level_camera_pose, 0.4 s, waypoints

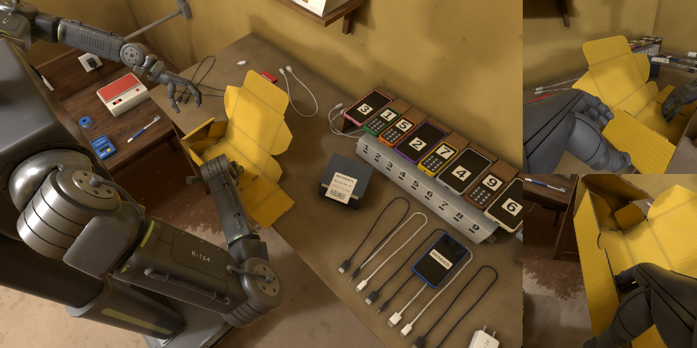R -168 797 474, -5 99 -14, 7 15 99, 81, tips 13 -6 103, 18 89 104, 3 87 104, -10 90 103, -23 88 86. L -286 678 690, 17 78 -60, -96 -1 -28, 48, tips 13 -9 105, 17 -70 105, 4 -69 105, -10 -70 102, -23 -72 92. Base. Camera 1668, -7 84 54, 100 9 0
R458699369495599486507515599081t500500500i500500500m500500500r500500500l500500500 L429669422517578440404499472048t500500500i500500500m500500500r500500500l500500500 B500500500

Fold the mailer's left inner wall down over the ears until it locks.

R458703368493598480507521598080i500501499m501518498 L427679429544561434416502445049l500501500
